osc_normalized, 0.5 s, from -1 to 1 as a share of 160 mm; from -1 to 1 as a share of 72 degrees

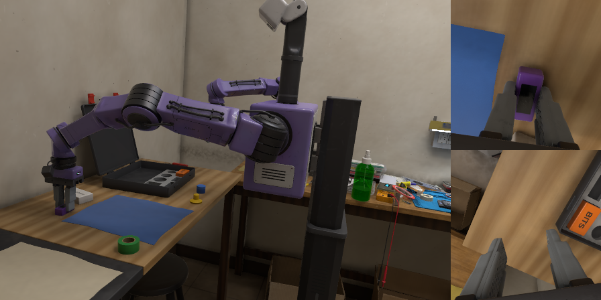R 370 -270 981, 0 -1 -100, 78 63 0, 47. L 647 274 823, 0 0 -100, 99 10 0, 25. Base. Camera -71 1024 1226, 28 -94 -21, -95 -30 7

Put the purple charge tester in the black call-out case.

[0.000, 0.000, 0.000, 0.000, 0.000, 0.000, 0.00, -0.035, -0.089, 0.275, 0.000, 0.000, 0.005, 1.00, 0.000, 0.000, 0.000]
